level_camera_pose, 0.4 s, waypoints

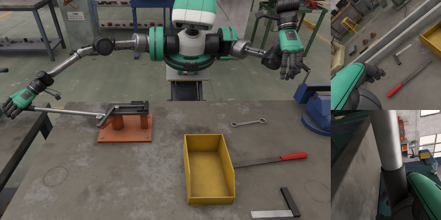R -720 658 763, -69 70 -17, -5 -27 -96, 22, tips 15 28 125, 21 65 125, 4 65 125, -12 65 122, -27 68 109. L 422 381 709, 0 100 -1, -2 1 100, 96, tips 15 12 123, 21 -106 124, 4 -106 125, -13 -107 122, -28 -104 102. Camera 707, 0 64 77, 100 0 0
R320665441431570483495473404022t500500500i500500500m500500500r500500500l500500500 L605595427500600499498501600096t500500500i500500500m500500500r500500500l500500500

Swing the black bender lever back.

R322665437429570491495482402006t501510499i500499500l500499500 L606595427
